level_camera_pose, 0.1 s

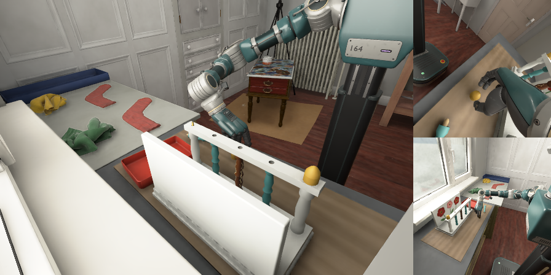R 72 431 592, 0 100 -1, 84 0 -55, 38, tips 14 21 124, 23 74 125, 6 73 125, -10 40 66, -21 39 59. Base. Camera 484, -3 55 84, 100 5 0
R518608398500600499584500445038t500500500i500500500m500500500r500500500l500500500 B500500500

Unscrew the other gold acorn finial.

R518599398499600499583500444037t500501500i500499500l500501499
